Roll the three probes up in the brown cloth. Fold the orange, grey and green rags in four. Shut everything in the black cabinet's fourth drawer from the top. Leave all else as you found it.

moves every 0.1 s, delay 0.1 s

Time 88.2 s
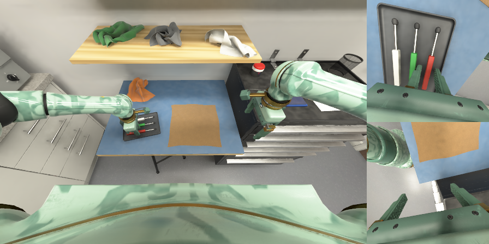C558 R569602311500600500501500600110e627549269 L438646326500600500518500402031e390551290 E500558

L500504499
L500504500
L500503500
L500503500
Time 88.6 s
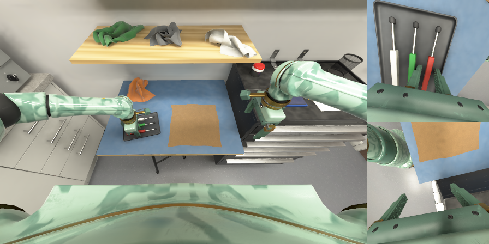C558 R569602311500600500501500600110e627549269 L438648326500600500518500402031e391552290 E500558

L500504500
L500504500
L500500500
hold
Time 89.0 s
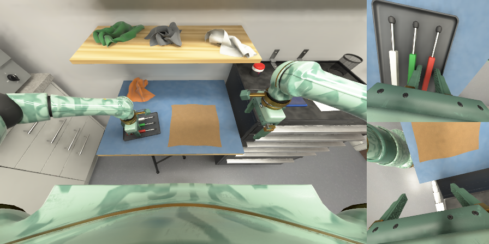C558 R569602311500600500501500600110e627549269 L438649326500600500518500402031e391553291 E500558

hold
L500500499
hold
hold
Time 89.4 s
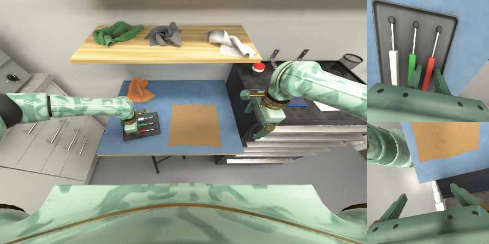C558 R568602311500600500501500600110e627549269 L438649326500600500518500402031e391553290 E500558

L500496500
L500492499
L500488500
L500486500500500500510
L499489500
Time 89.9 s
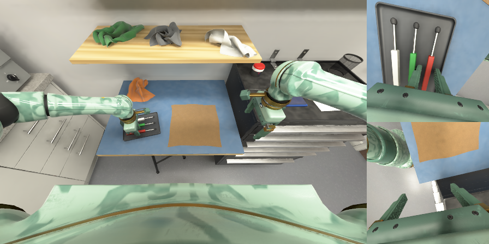C558 R569602311500600500501500600110e627549269 L438646326500600500518500402031e390551290 E500558

L499493502499499500530
L498496507499498500500
L498497512500498500522
L497498515500498500500
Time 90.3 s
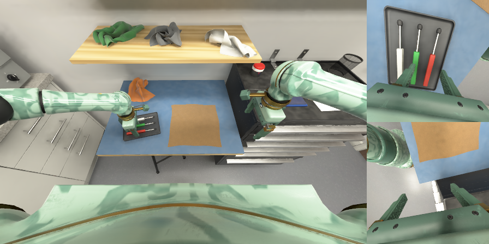C558 R569602311500600500501500600110e627549269 L438642327500600499520499402062e390549290 E500558

L496498516500498500521
L496499514500498500500
L497500510500498500500
L498502505
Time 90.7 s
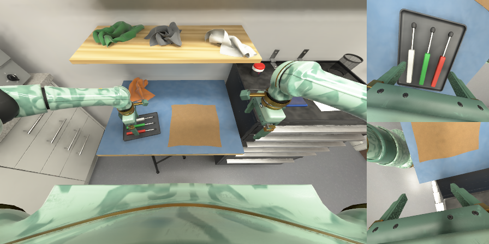C558 R569602311500600500501500600110e627549269 L437642334500600499522499403106e392550292 E500558

L500504501
L500504500
hold
hold
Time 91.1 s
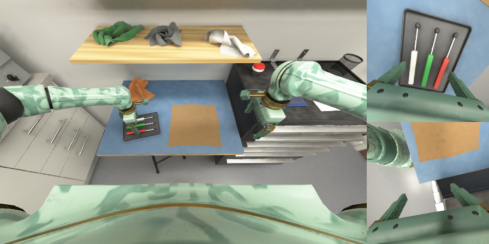C558 R569602311500600500501500600110e627549269 L436643335500600499523499403106e393551292 E500558

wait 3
L500500499
L500502499
L500504500
L500505500501500500500
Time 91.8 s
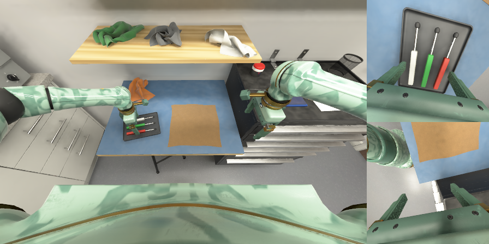C558 R569602311500600500501500600110e627549269 L436644335500600499523499403106e393551292 E500558

L500505500
L500505499
L500505499
L500505500
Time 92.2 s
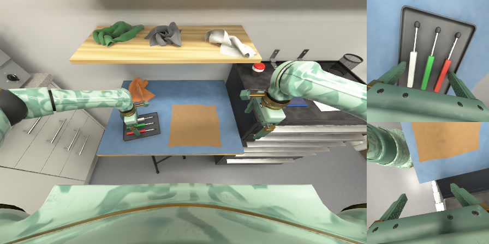C558 R569602311500600500501500600110e627549269 L436646335500600500523500403106e393552292 E500558

L500504500
L500503500
hold
hold
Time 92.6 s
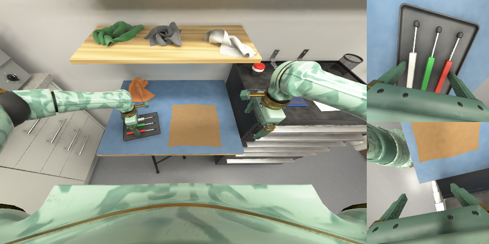C558 R569602311500600500501500600110e627549269 L436648335500600500523500403106e394553292 E500558

hold
hold
hold
L500499499
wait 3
L500500499500500500492
hold
hold
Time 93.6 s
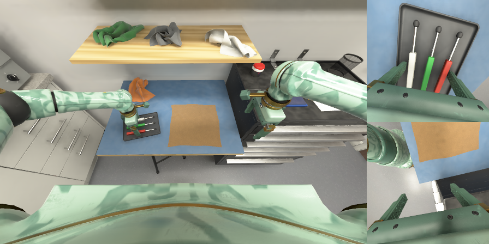C558 R569602311500600500501500600110e627549269 L436648335500600500523500403098e394553292 E500558

hold
L500499500500500500491
hold
hold
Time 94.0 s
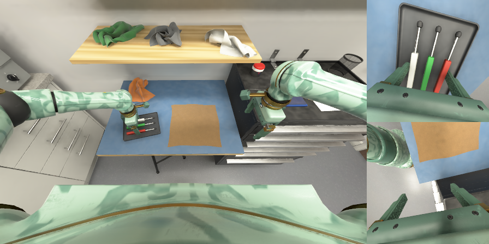C558 R569602311500600500501500600110e627549269 L436648335500600500523500403089e394553292 E500558

L500500500
L500500500501500500492
hold
hold
hold
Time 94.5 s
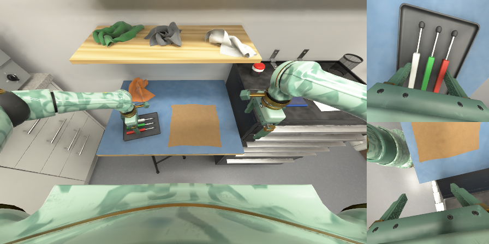C558 R569602311500600500501500600110e627549269 L436648335500600501523501403081e394553292 E500558

L500499499500500500492
hold
L500500500
hold
L500500500500500500492
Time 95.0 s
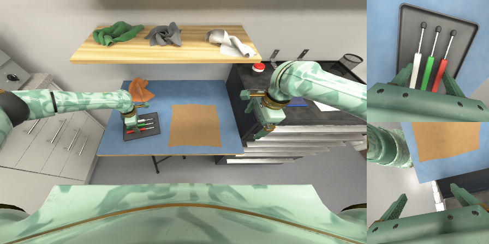C558 R569602311500600500501500600110e627549269 L436648335500600501523501403073e394553292 E500558

hold
hold
hold
L500499499500500500492
hold
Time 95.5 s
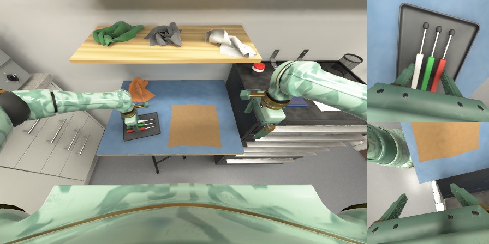C558 R569602311500600500501500600110e627549269 L436648335500600501523501403065e394553292 E500558

hold
L500500500
L500500500500500500491
hold
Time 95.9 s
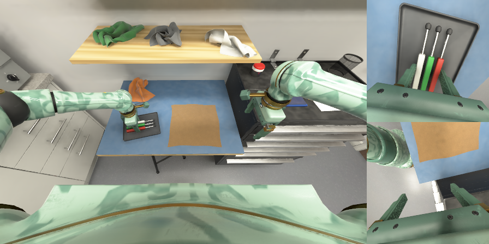C558 R569602311500600500501500600110e627549269 L436648335500600501523501403057e394553292 E500558

hold
hold
L500499499500500500492
hold
L500500500
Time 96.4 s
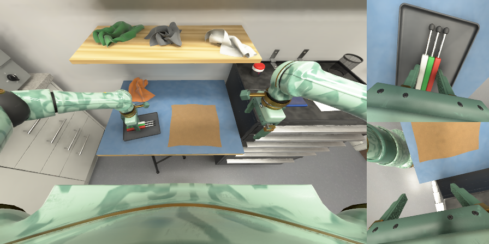C558 R569602311500600500501500600110e627549269 L436648335500600501523501403042e394553292 E500558

hold
L500500500500500500490
hold
hold
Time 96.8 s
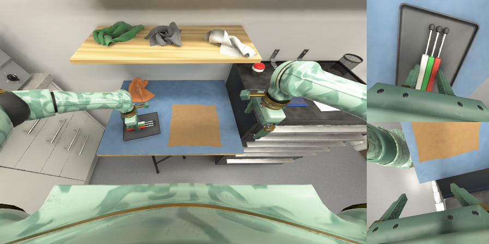C558 R569602311500600500501500600110e627549269 L436648335500600501523501403041e394553292 E500558

hold
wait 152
L500491500
L501482500
L503475500
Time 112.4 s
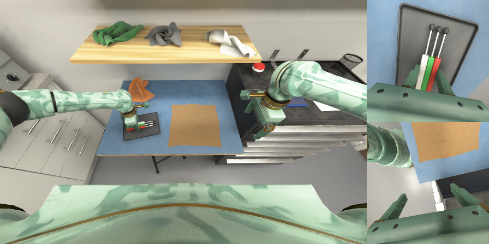C558 R569602310500600500501500600110e627549269 L436647335500600500523501403041e393553292 E500558

L505473499
L509479499500501500500
L514488499499503500500
L521493498499504500500e511495510
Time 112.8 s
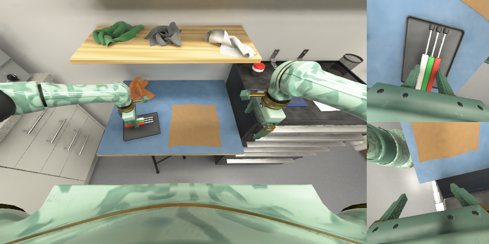C558 R569602311500600500501500600110e627549269 L438637335500600501523501403041e391548292 E500558

L527494498500504500500e515495512
L534495496500504500500
L537496495500503500500
L539497495500503499500
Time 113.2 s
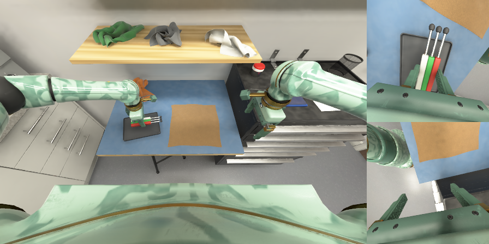C558 R569602311500600500501500600110e627549269 L449635334500600500517500401041e398546297 E500558

L540497496500504499500
L539498496500504500500
L537498496500503500500
L537499495500503500500
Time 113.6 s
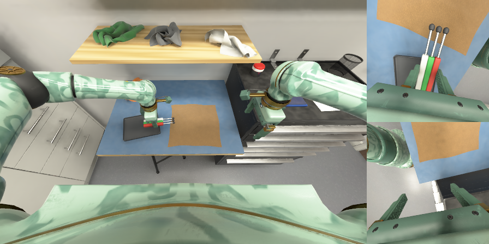C558 R569602311500600500501500600110e627549269 L466634332500600500512500401041e408547302 E500558

L536500496500503500500
L536501496500503499500
L538501496500502499500
L539502496500502500500
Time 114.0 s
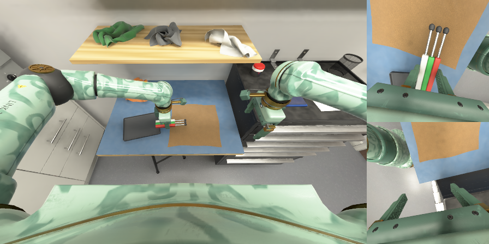C558 R569602311500600500501500600110e627549269 L481634331500600500508500400041e421549306 E500558

L538503496500503500500
L536504496501503500500
L533505496501502500500e531504501
L530506497501502499500e528506499
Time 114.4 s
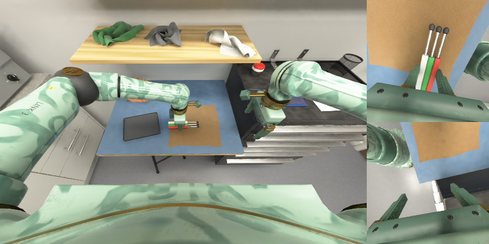C558 R568602311500600500501500600110e627549269 L497636329500600499504499400041e435552308 E500558

L526508498500503499500e525507497
L520510498e521509496
L514513499
L509516499501501500500
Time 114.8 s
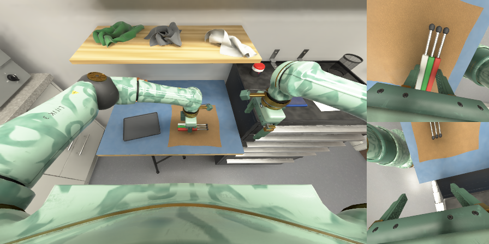C558 R568602311500600500501500600110e627549269 L509640328500600499501499400041e447555307 E500558

L504516500
L502510499
hold
hold
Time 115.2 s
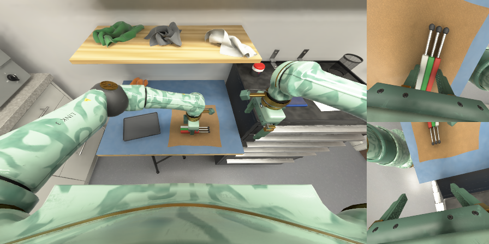C558 R568602311500600500501500600110e627549269 L511646328500600500500500400041e451560305 E500558

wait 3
L500500500
L500501500
L500502500
L500502500
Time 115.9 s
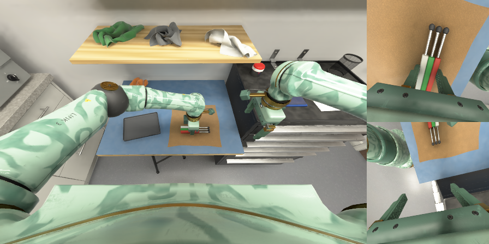C558 R569602311500600500501500600110e627549269 L511646328500600500500500400041e451560305 E500558

L500502500
L500502499
L500502499
L500502500
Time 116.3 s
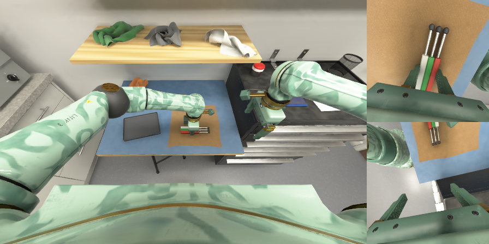C558 R569602311500600500501500600110e627549269 L511648328500600500500500400041e451561304 E500558

L499502500
L500502500
L500502500
L500501499
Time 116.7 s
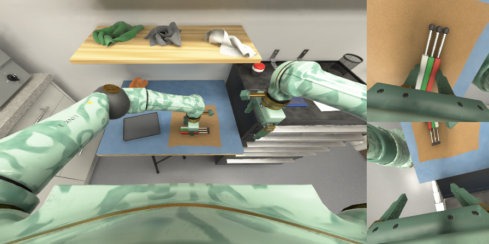C558 R568602311500600500501500600110e627549269 L511649328500600500500500400041e452562304 E500558

hold
hold
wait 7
L500500500500500500510
L500500500500500500509
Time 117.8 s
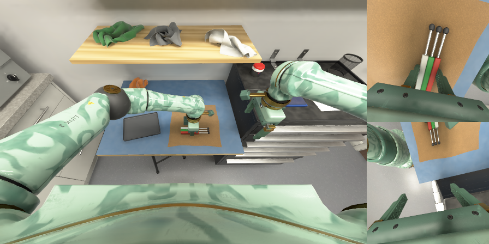C558 R568602311500600500501500600110e627549269 L511649328500600500500500400041e452562304 E500558

hold
hold
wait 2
R495503499500500500491 L500491499
R488508499500500500476 L499482499
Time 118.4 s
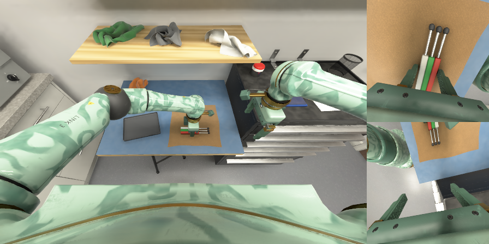C558 R568602311500600500501500600110e627549269 L511649328500600500500500400050e452562304 E500558

R481514499 L499479499
R477518500500500500488 L498480498499500500496
R474520500 L494484496
R473521500500500500489 L490489492
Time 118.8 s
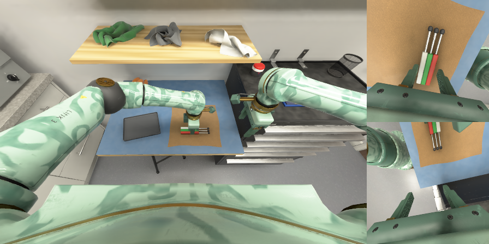C558 R562608311500600500501500600074e623553273 L511641328500600500500500400046e449557306 E500558

R473522500 L485493489500500500500
R474523500501500500488 L482495487500500500495
R477523500 L480497486
R480524500500500500494 L480498485
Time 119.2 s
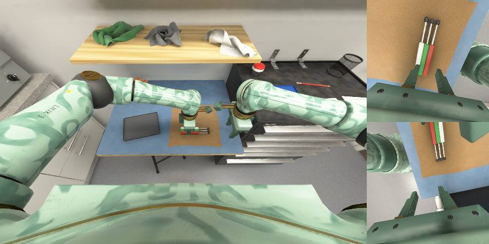C558 R550618311500600500501500600051e615561280 L505638324500600500500500400041e441554307 E500558

R485526501 L482500485e482494501
R488528501501500501494 L483502485500500500496
R490530501501499501500 L483505485
R491530500500499500497 L483507484
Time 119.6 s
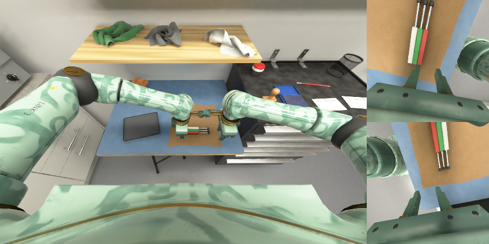C558 R543629311500600500501500600039e609568282 L498638318501600500500500400037e433551308 E500558

R494525500 L486507486
R497519500 L490506490
R499510500 L495503494
hold
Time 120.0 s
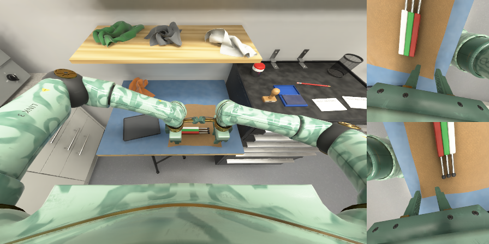C558 R541640312501600499500501600036e605575281 L492640312501600500500500400037e428552307 E500558

hold
L500500500
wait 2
R500503499 L500503500
R500508499 L500507500499500500497
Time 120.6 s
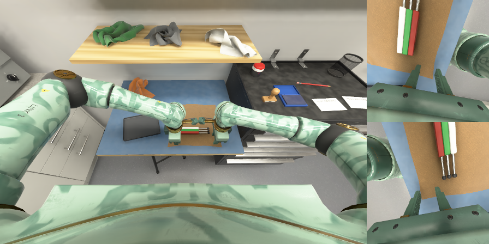C558 R541641312500600500500500600036e604575281 L491641312500600500500500400037e427553307 E500558

R500512498 L500512501
R500515498501500501497 L500514502500500501500
R500513498 L500513501
R501509499 L500509500
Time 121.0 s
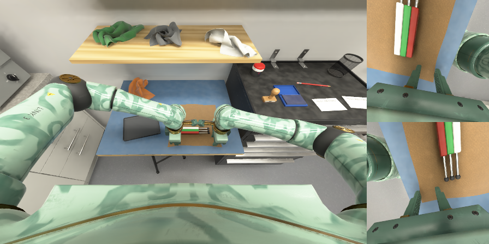C558 R541646311500600500500500600034e604577279 L491645312500600499500499400034e429556306 E500558

R501505499 L500505500
hold
hold
hold
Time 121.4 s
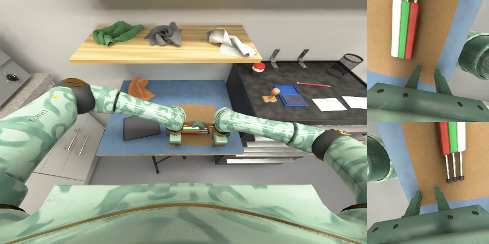C558 R541648311499600500500500600033e604578278 L491648312499600499500499400034e429558305 E500558

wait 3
R500501500 L500501500
L500502500
R499502499 L500502500
R499502499 L500502499
R500502500 L500502499
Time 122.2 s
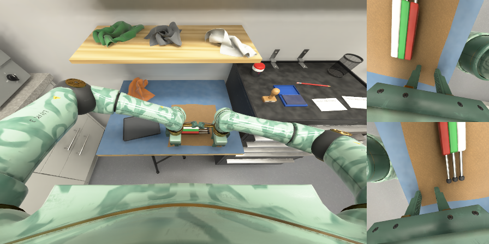C558 R541649311499600500500500600033e604579278 L491649312500600499500499400034e429558305 E500558

R500502500 L500502500
R500502500 L500503500
R500503500
L499502500
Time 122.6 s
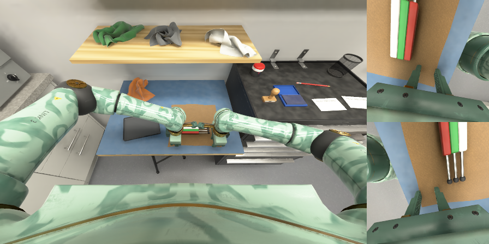C558 R541650311499600500500500600033e603579279 L491649313500600500500500400034e430559306 E500558

R500502500
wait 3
R500502500500500500496 L500502501500500500496
R500502501
R500502503500500500494 L500502502500500500495
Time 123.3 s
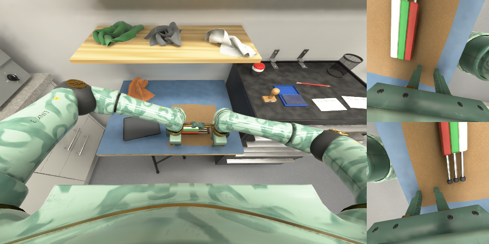C558 R541649311499600500500500600030e603579279 L491649313500600500500500400030e429559305 E500558

R500502504 L499502503
R501501504501500500495 L499502503500500500495
R501502504 L499502504
R500502503500500500496 L499502504500500500495
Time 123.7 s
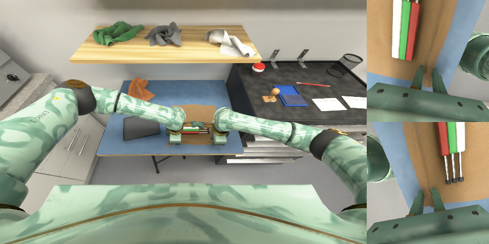C558 R541649312499600500500500600021e603579279 L491649313500600500500500400021e429559305 E500558

R500502503 L500502504
R500501504500500500495 L500502503500500500496
R500502504 L499502504
R500502504501500500494 L499502504500500500494
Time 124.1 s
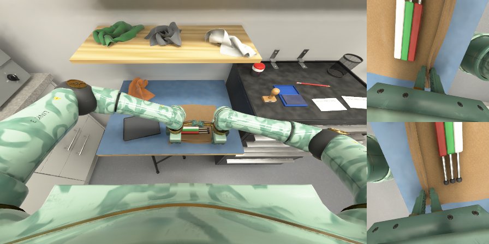C558 R541649313499600500500500600013e603579279 L491649315500600499500499400012e430559305 E500558

R501502505501500500494 L499502504500500500494
R501502504 L499502504
hold
hold
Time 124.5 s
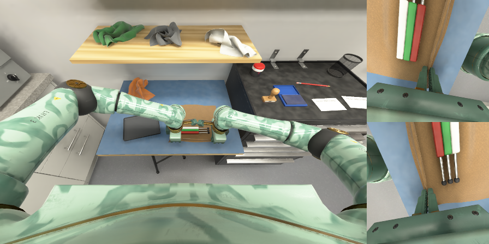C558 R541649314499600500500500600004e602579280 L491649316500600499500499400006e430559306 E500558

hold
R501499502499500499500 L499500501500500501500
R501497502 L499498502499500501500
R500494503498500500495 L499496503497500500500
R500492502496500500500 L500493502497500500500
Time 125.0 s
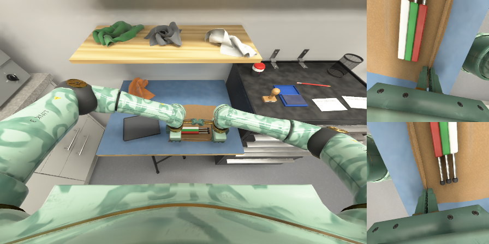C558 R541649314500600499500501600003e602578280 L491649316500600498500498400006e430558305 E500558

R500492503496500499500 L500492502497500500500
R500492504496500499500 L500493503496500500500
R500493504495500499500 L499494504495500500500
R500493504495500500500 L499495504495500500500
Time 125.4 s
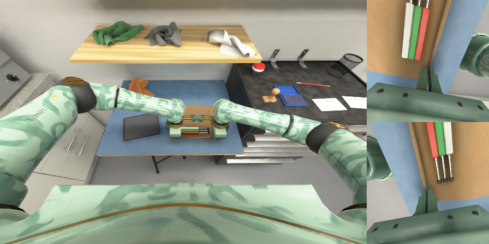C558 R541645316500600493500507600002e601576283 L491646317500600492500492400003e430557306 E500558

R500494505495500500500 L500495504495500500495
R500494506495500500500 L500495504495500501500
R500495507495500500500 L500495505495500501500
R500495507495500500500 L500495506495500500500
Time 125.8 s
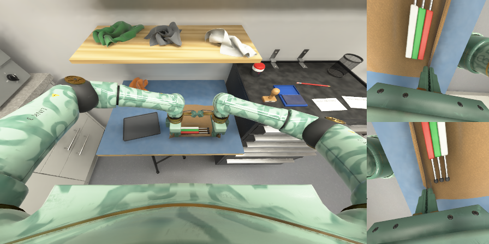C558 R541643319500599485500515599002e599575286 L491644319499599485500485401002e431557306 E500558

R500496506496500500500 L500497504496500500500
R500497504497500500500 L500498503497500500500
R500499502
L500499500
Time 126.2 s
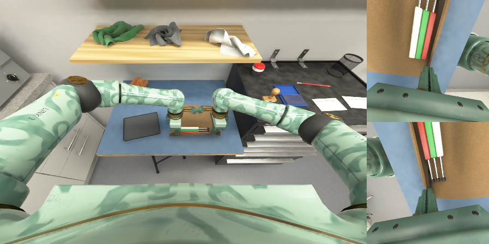C558 R541642321500598480500520598002e596573288 L491643321499598479500479402002e433557306 E500558

hold
R500499499
hold
R500500498 L500500498 B501500500
R499500496 L499500496 B504500500
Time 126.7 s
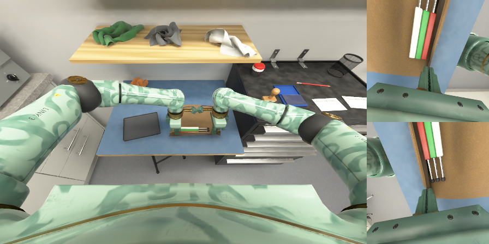C558 R541641321500598480500520598002e596573288 L491643321499598479500479402002e433557306 E500558

R499500493 L499500493 B506499500
R499500491 L499500492 B508499500
R499500489 L499499489 B511498500
R499500487 L498499487 B513498500
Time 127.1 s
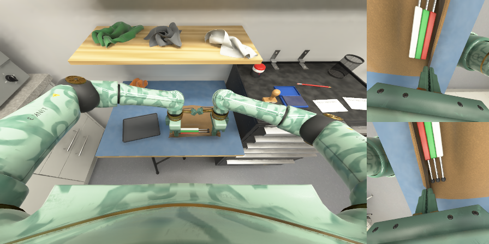C558 R540641318500598480500520598002e597573288 L491643319499598480500480402002e431557306 E500558

R499500486499500500500 L498500486 B514498500
R498500485 L498500485 B515498500
R498499484 L497499484 B515498500
R498500485 L498500485 B515498500
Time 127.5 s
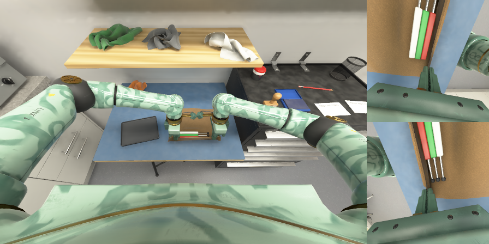C558 R540642313500598479500521598002e599574286 L490643313499598480500480402002e429556306 E500558

R498500484 L498500485 B515498500
R498500486 L498500486 B514498500
R499499487 L498499487 B513499500
R499499489 L498499488 B511499500
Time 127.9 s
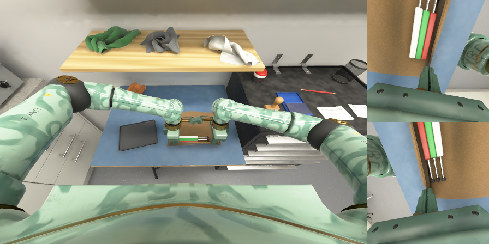C558 R539642306500598479500521598002e601574284 L489643307499598480500480402002e427556305 E500558

R499500490 L498500490 B509499500
R499500493 L499500493 B507499500
R500499496
R500499498 L499499498 B502499500
